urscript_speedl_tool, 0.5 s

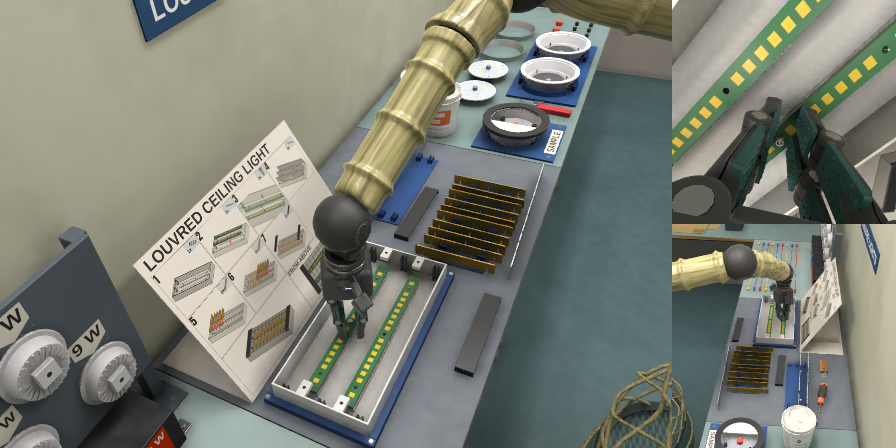R -35 774 621, -1 100 0, -100 -1 -5, 17. Camera 812, -5 66 75, 100 8 0

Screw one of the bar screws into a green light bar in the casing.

speedl(in_tool([-0.012, -0.023, 0.001, 0.00, 0.00, -2.01]), a=5)
rq_move(216)
